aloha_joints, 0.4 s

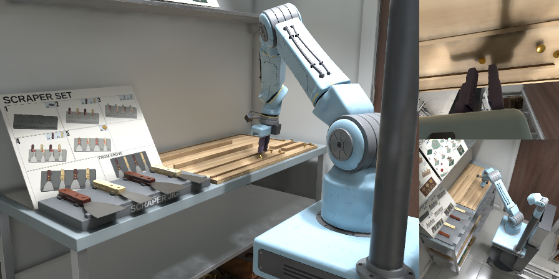R joints 23 47 -25 93 -130 -49 -58, 525 -349 45, 15 1 -99, 7 -100 0, 18. Torso joints 523. Base. Camera -248 843 363, 64 -74 -20, -76 -65 0
[0.401, 0.819, -0.431, 1.623, -2.278, -0.855, -1.015, 0.25, 0.523, 0.000, 0.000, 0.000]

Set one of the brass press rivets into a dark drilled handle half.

[0.354, 0.866, -0.482, 1.552, -2.324, -0.956, -0.893, 0.25, 0.523, 0.000, 0.000, 0.000]
